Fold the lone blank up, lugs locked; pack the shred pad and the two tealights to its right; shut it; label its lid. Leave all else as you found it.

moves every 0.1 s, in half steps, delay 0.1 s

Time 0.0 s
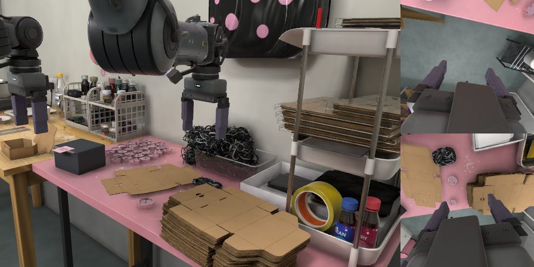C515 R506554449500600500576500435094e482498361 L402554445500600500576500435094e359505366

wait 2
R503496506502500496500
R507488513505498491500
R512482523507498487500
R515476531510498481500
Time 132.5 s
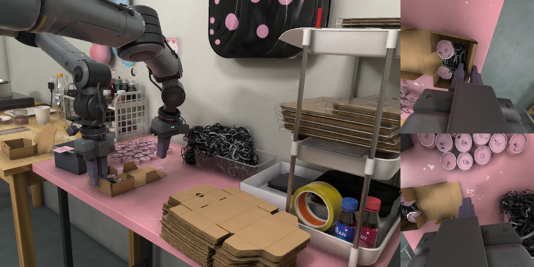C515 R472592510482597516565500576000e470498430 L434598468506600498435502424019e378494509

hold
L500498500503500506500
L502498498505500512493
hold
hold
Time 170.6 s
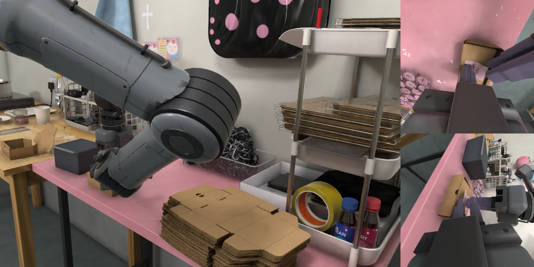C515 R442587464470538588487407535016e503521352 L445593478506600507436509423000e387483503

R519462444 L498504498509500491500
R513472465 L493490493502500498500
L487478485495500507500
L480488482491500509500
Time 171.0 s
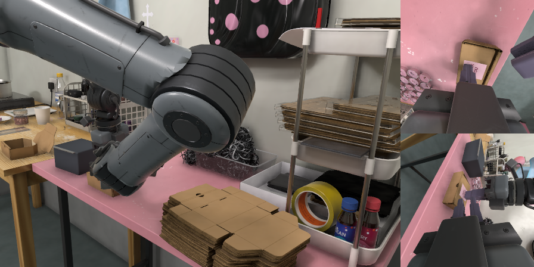C515 R445582456470538588487407536016e504515344 L444592477508599509437512424000e386483504

L477510474491500507500
L484522479494500505500
L493520491
L500512500504500498500
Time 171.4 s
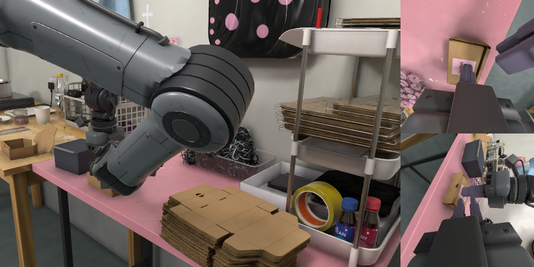C515 R444582456470538588487407535016e504515344 L440594473504600504436506423000e385484504

L500506500507500493500
L500506498509500491500
L500506500509500491500e504496498
hold
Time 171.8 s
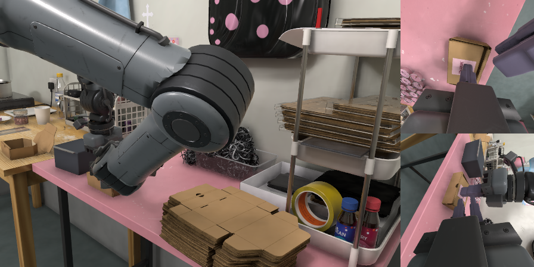C515 R444582456470537588487407535016e504515344 L440594473509599510437513424000e386484504

L500506498502500498500
hold
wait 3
R502500498
hold
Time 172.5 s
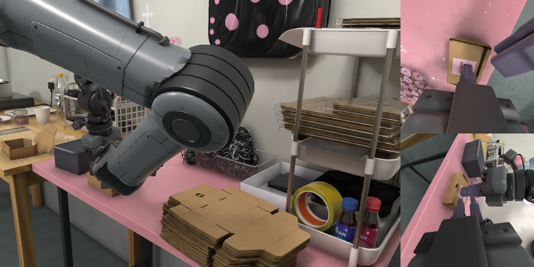C515 R444582456470537588487407535016e504515344 L440594473510599512437515424000e386484504

R502500498
hold
hold
R501488494500500500540 L500486500498500502500
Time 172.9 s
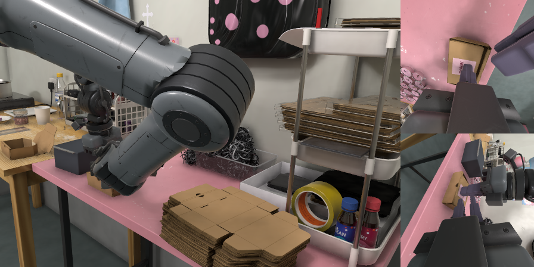C515 R445582456470537588487407535016e504515344 L440594473510599512437515424000e386484504

R503476490500500500540 L498466500494500505540
R505472487500500500540 L497450506493500507540
R505474487500500500540 L491444513491500507540
R505474487500500500539 L479436528491500507540
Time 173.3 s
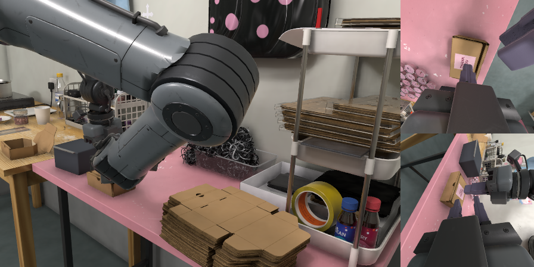C515 R446576454470538588487407535046e505512340 L439584474506600506436509423000e383478506

R503472488 L466432539493500507540e450450527
R503472490 L460430548493500507540e442448528
R503476490 L464436544493502507540e448456521
R503486494 L478460526494500505534
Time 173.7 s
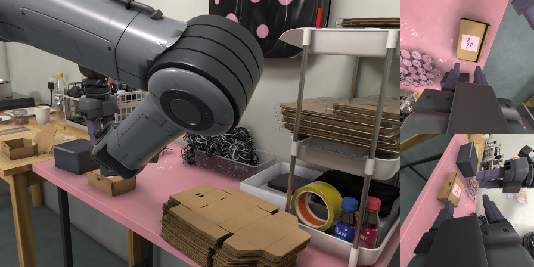C515 R446571451470538588487407535071e505508336 L432571482502600501436502423043e374470511

hold
hold
L500502500
R500500500
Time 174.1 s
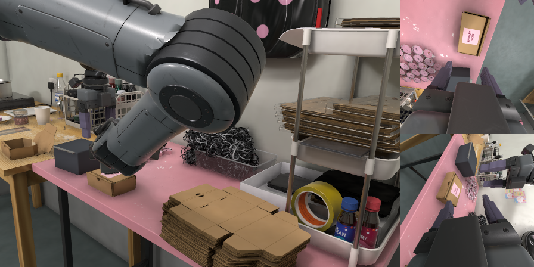C515 R447570451470538588487407535071e505507335 L430568484500600500436500423070e370467512

hold
hold
hold
hold
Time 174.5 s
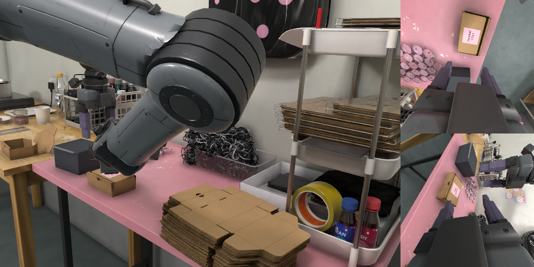C515 R447570451470537588487407535071e505507335 L430568485500600500436500423070e370467512

hold
hold
hold
hold
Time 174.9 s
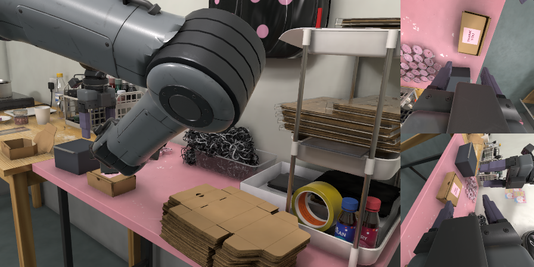C515 R447570451470538588487407535071e505507335 L430568485500600500436500423070e370467512

done
